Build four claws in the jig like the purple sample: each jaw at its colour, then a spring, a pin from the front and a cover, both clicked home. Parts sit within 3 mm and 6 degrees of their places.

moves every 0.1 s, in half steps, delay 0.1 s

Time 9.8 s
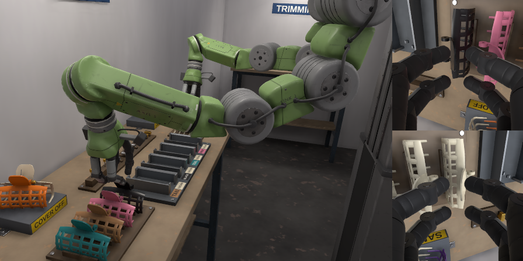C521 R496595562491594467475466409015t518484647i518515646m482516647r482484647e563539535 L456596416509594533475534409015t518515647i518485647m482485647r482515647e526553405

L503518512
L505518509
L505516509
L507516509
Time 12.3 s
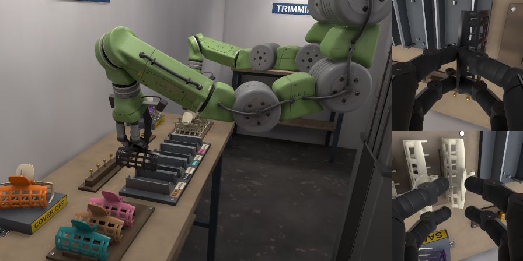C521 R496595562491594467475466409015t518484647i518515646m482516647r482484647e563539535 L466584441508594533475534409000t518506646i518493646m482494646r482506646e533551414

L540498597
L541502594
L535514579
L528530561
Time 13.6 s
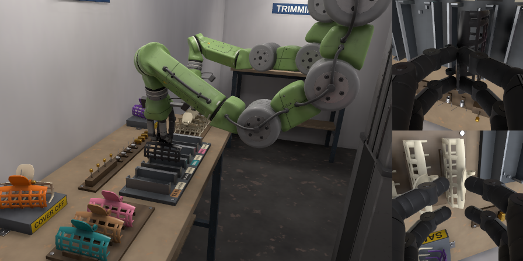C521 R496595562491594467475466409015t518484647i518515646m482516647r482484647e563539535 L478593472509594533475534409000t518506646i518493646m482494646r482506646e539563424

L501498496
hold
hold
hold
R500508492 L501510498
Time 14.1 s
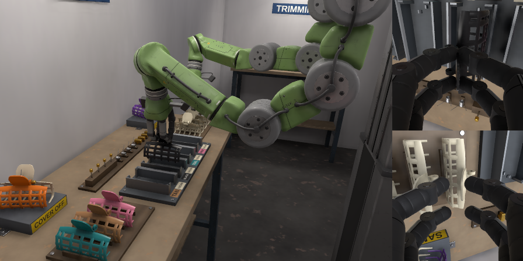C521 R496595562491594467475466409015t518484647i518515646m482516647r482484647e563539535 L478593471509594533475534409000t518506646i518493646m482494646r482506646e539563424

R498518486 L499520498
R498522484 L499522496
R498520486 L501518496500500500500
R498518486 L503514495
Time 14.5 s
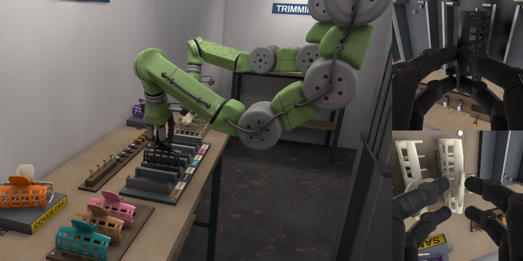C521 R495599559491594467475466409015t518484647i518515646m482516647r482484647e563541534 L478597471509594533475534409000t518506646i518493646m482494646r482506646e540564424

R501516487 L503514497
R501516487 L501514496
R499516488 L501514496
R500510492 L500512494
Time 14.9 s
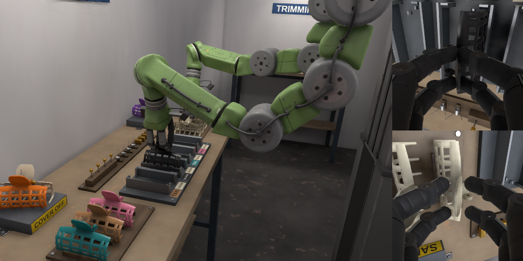C521 R495603557491594467475466409015t518484647i518515646m482516647r482484647e563543533 L478600471509594533475534409000t518506646i518493646m482493646r482506646e540565423

L500510494
L500510494
L501508496
L501504496
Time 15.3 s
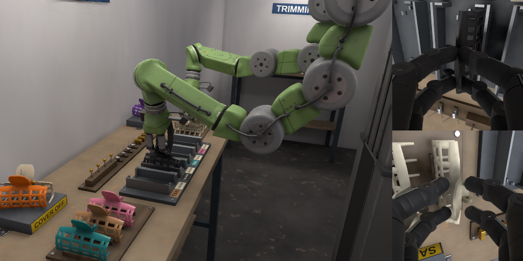C521 R495604557491594467475466409015t518484647i518515646m482516647r482484647e563544532 L477603470509594533475535409000t518506646i518493646m482493646r482506646e541566423

hold
hold
L501500498
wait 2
R501498498
R501498496
hold
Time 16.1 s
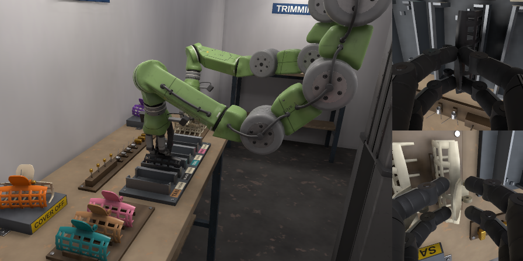C521 R495604557491594467475466409015t518484647i518515646m482516647r482484647e563544532 L477603470509594533475534409000t518506646i518493646m482493646r482506646e541566423

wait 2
Rt500506500i500495500m500495500r500505500 Lt500492497i500512495m500512495r500489495
Lt501500500i500501500m500501500r500499500
Rt500506500i500495500m500495500r500505500 Lt500501500i500499500m500499500r500501500
Rt500506500i500495500m500495500r500505500 Lt500501500i500498500m500498500r500501500
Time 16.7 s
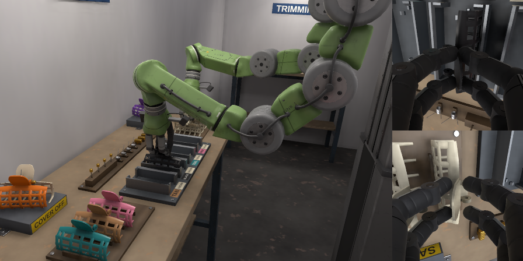C521 R495604556491594467475466409007t518489647i518512647m482513647r482487647e563544532 L477603470509594533475534409000t519507646i518493646m482493646r482507646e541566423

Rt500506500i500495500m500495500r500505500 Lt500502499i500498499m500498499r500501499
Ri500495500m500495500r500505500 Lt500502499i500498499m500498499r500502499
Rt500503498i500495498m500496498r500504498 Lt500506500i500494500m500494500r500506500
Rt500509495i500485493m500487494r500513494 Lr500506501
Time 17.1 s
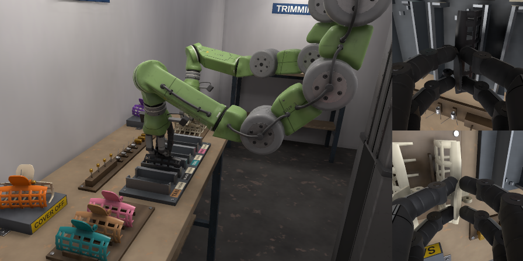C521 R495604556491594467475466409000t518494648i518509648m482508647r482492647e563544532 L477603470509594533475534409003t519509646i518490646m482490646r482509646e541566423

Rt500516491i500477487m500479488r500521488 Lt500504501r500505501
Rt500518491i500476486m500477487r500523487
R502484499 L500488494t500501500
R502462499t500517491 L497470482r500501500
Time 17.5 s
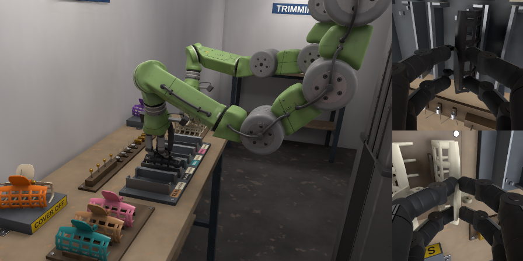C521 R495604556491594467475466409000t518494646i518507646m482507646r482494646e563544532 L477603470509594533475534409014t519515647i518485646m482485646r482515646e541566423

R501436498 L496456472
R502414493 L494450464
R499410475 L486456452
R493420448 L479472435
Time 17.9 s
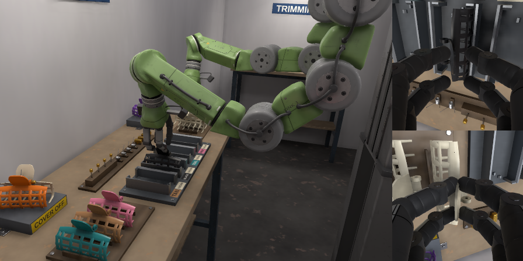C521 R495592556491594467475466409000t518495646i518507646m482507646r482494646e563539532 L476595465509594533475534409014t519515646i518485646m482485646r482515647e539564422

R486444421 L473486418
R483472403 L467494407
R483490395 L466496404
R482498393 L466496402
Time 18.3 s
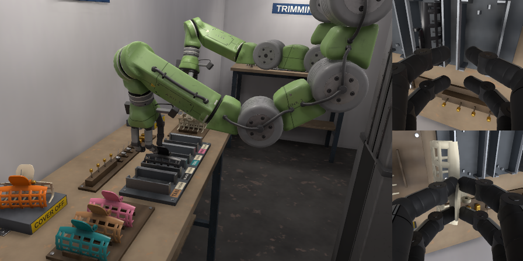C521 R492579541491594468475466409000t518495646i518507646m482507646r482494646e564536525 L470591449509594533475535410014t519515646i518485646m482485646r482515647e536559416

R483500395498500501500e502512462 L466498404
R485500396 L468498403
R485498396 L468496403
R484500394 L466496404
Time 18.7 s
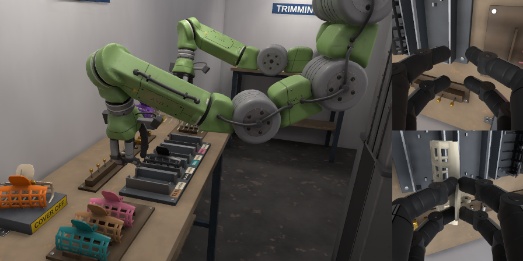C521 R487579519491594468475466409000t518495646i518507646m482507646r482494646e565539517 L462591428509594534475535410014t519515646i518485646m482485646r482515647e531554409

R483498395 L467498407
R483498397 L469502411
R484500399 L476510430
R483502403 L486520458
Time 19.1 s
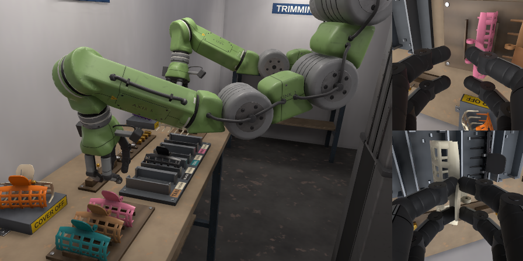C521 R483580496491594468475466409000t518495646i518507646m482507646r482494646e563542509 L455591408510594534475535410014t519515646i518485646m482485646r482515647e523548401

R489512424 L497522482
R496524455 L501510498
R501526483
hold
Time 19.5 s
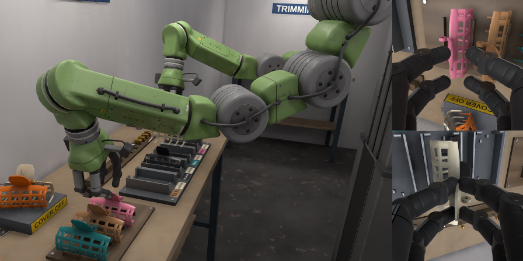C521 R480583479491594468475467409000t518495646i518507646m482507646r482494646e560545503 L452595401509594533475535410014t519515646i518485646m482485646r482515647e521549398

R503502503
hold
hold
hold
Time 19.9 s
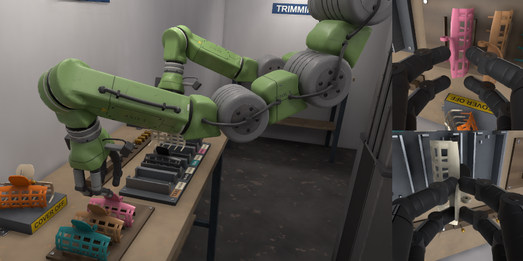C521 R480584479491594467475466409000t518495646i518507646m482507646r482494646e560546503 L452595402509594533475534409014t519515646i518485646m482485646r482515647e521549398

hold
R504498505 L505496505
hold
hold
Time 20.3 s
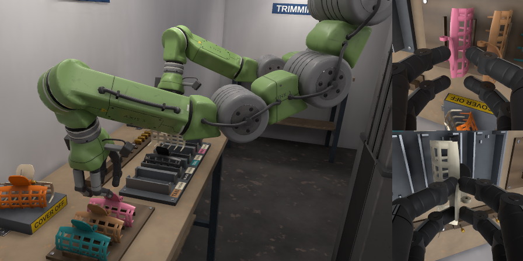C521 R480584479491594467475466409000t518495646i518507646m482507646r482494646e560546503 L453595402509594533475534409014t519515646i518485646m482485646r482515647e521549399

L502498501
hold
R502500501 L502500501
R502508501500498500500 L504508507
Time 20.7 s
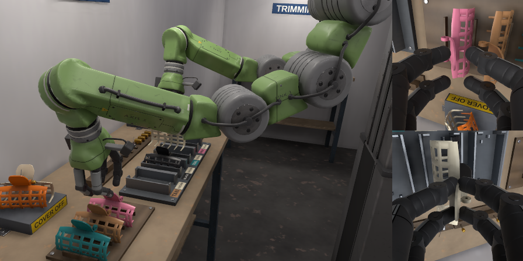C521 R480584479491594467475466409000t518495646i518507646m482507646r482494646e560546504 L453595402509594533475534409014t519515646i518485646m482485646r482515647e521549399

R502518501 L504516513
R502524501500498500500 L504520513
R502528501 L503518512
R502528501 L505518511
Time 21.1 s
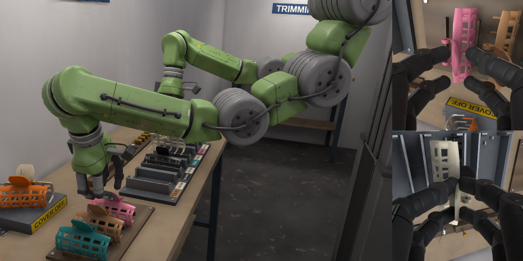C521 R480589479492594467477466409000t518495646i518507646m482507646r482494646e560547504 L453599404509594533475534409014t519515646i518485646m482485646r482515647e522551399

R504528501 L505516511
R503526503 L505516511
R505526503 L505514511
R502514501 L505510509
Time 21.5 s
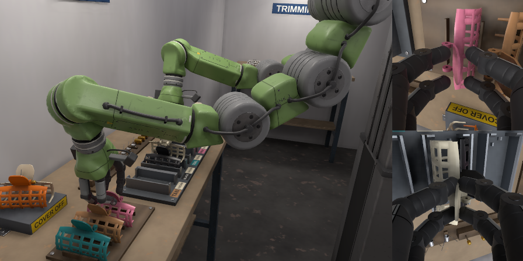C521 R480595479492594467477466409000t518495646i518507646m482507646r482494646e561550504 L453603406509594533475534409014t519515646i518485646m482485646r482515647e523554400

hold
R502498501
hold
R502500501
R502504501
R502510501
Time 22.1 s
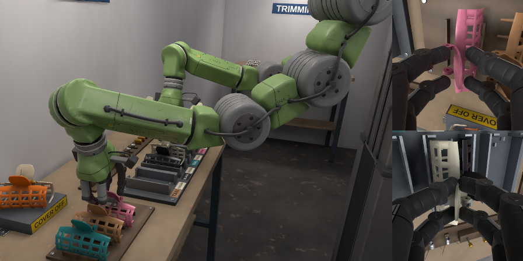C521 R480596479492594467477466409000t518495646i518507646m482507646r482494646e562550504 L453604407509594533475534409014t519515646i518485646m482485646r482515647e523554401

R503512503
R503514503
R502514501
R502512501
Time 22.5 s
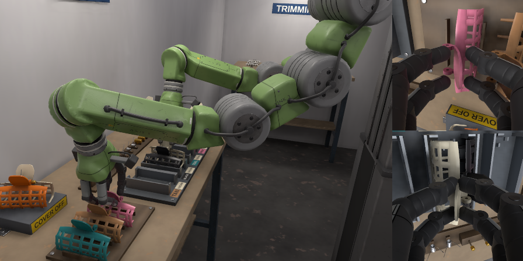C521 R480599479492594467477466409000t518495646i518507646m482507646r482494646e562551504 L453604407509594533475534409014t519515646i518485646m482485646r482515647e523554401

R503510503501500502500
R504510505
R504510505
R504508505i500476486m500478488r500521488
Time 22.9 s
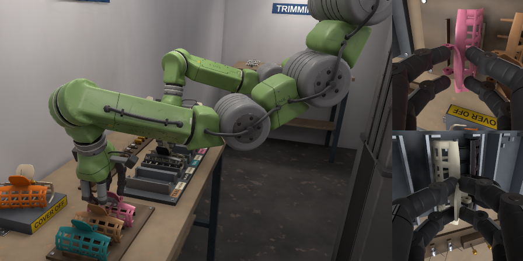C521 R480602479491594467477466409000t518495646i518507646m482507646r482494646e563553504 L453604407509594533475534409014t519515646i518485646m482485646r482515647e523554401

hold
L502498501
hold
hold
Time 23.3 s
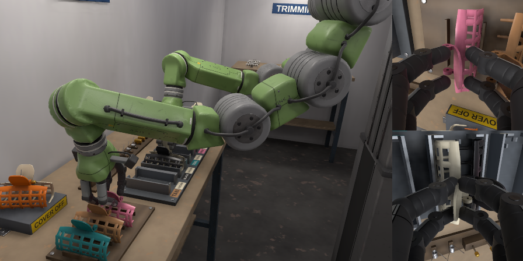C521 R480603480491594467477466409000t518495646i518507646m482507646r482494646e563553504 L453604407509594533475534409014t519515646i518485646m482485646r482515647e523554401

Rt500509496i500487494m500489495r500511495 Lt500496500i500504500m500504500r500495500
Rt500501500i500499500m500499500r500501500
Rt500499500i500501500m500501500r500499500 Lt500496500i500504500r500495500
Rt500498500i500501500m500501500r500499500 Lt500496500i500504500m500504500r500495500
Rt500498499i500501499m500501499r500498499 Lt500496500i500504500m500504500r500495500
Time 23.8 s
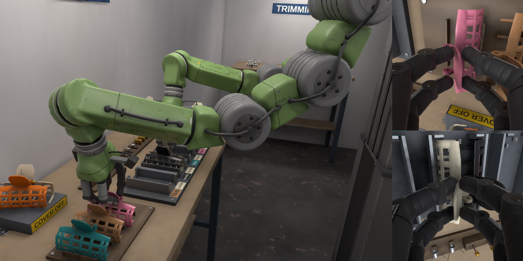C521 R480603480491594467477466409000t518493647i518509647m482509647r482492647e563553504 L453604407509594533475534409006t519511646i518489646m482488646r482511647e523554401

R502500501t500497499i500502499m500502499r500498499 Lt500496500i500504500m500504500r500495500
Rt500493500i500507500m500508500r500493500 Lt500496500i500505500m500504500r500496500
Rt500493500 Lt500498499i500504498m500504498r500495498
Ri500504501m500504501 Lt500492496i500513494m500513494r500486493
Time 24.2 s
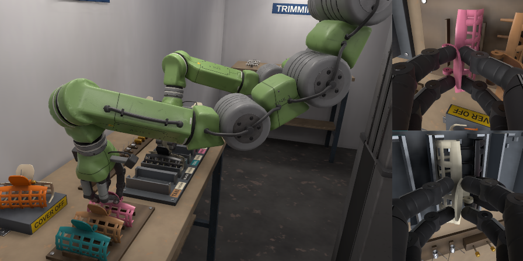C521 R480603480491594467477466409010t518488646i518513646m482513646r482488646e563553504 L453604407509594533475534409000t519507647i518491647m482491647r482507647e523554401

Lt500486492i500521488m500521488r500478487
R504488507 L502486501t500484491i500523487m500523487r500477486
R507470517 L502464501m500522488
R510456528 L504438501i500522488
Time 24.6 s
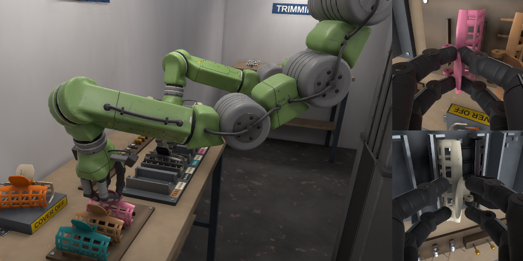C521 R480602481491594467477466409015t518484646i518516647m482515647r482485646e563553504 L453602407509594533475534409000t519506646i518493646m482493645r482505646e523554401

R512448536 L504414501
R514456550 L504402505
R518472570 L507398517
R519486590 L515416539
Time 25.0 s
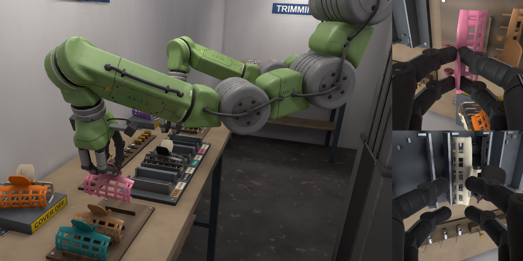C521 R483592490491594467477466409015t518484646i518516647m482515647r482485646e564550507 L454584408508594533475534409000t519506645i518493646m482493645r482505646e522546401

R522494600 L526446570
R523498604 L532472591
R523500604 L534488598
R521498604e499480534 L535496600
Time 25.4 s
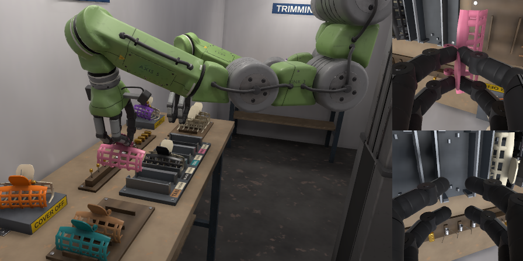C521 R487591511491594467477465409015t518484646i518516647m482515647r482485646e566549513 L459574423509594533475534409000t519506645i518493646m482493645r482505646e527537406

R521496602e498476536 L535500600
R523498602502502499500 L535500600
R523500602 L535500600
R521498602 L534496598
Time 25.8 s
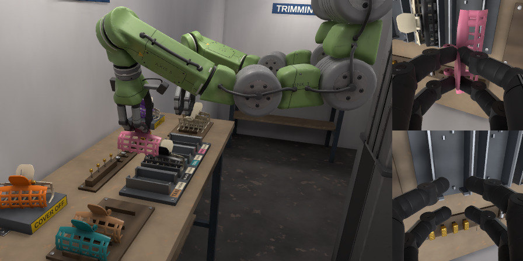C521 R492591533491594467476465409015t518484646i518516647m482515647r482485646e567545521 L466574445509594533475534409000t519506645i518493646m482493645r482505646e532541414

R523498602 L534498598
R523496602 L534498598
R523496602 L534498598
R522500600502502499500 L536498598
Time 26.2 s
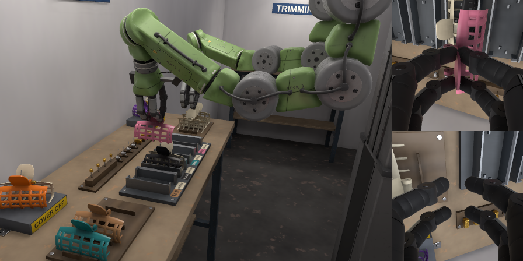C521 R496591556491594467476465409015t518484646i518516647m482515647r482485646e565541530 L473574466509594532475534409000t519506645i518493646m482493645r482505646e534546422

R521502596 L536498598
R517510574 L534498596
R511520545 L534498596
R505522519 L534496596
